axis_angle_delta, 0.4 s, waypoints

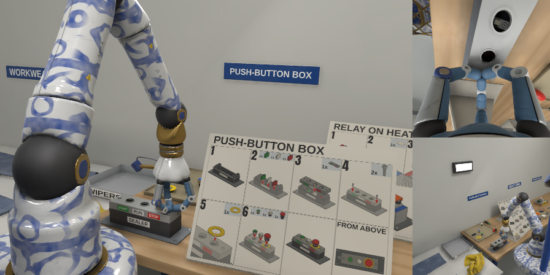R 416 -42 63, 1 0 -100, 94 -33 1, 3, tips 0 -9 131, 9 5 132, -8 6 132. Base. Camera -391 -416 468, 92 33 -23, 34 -94 3

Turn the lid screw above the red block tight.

position: -0.1 0.0 -0.2; rotation: 0.00 -0.01 -1.00 51.1; gripper: 0.0; thumb: 0.0 0.4 -0.3; index: -0.9 -0.4 -0.7; middle: 0.8 -0.4 -0.6
base: 0.0 0.0 0.0
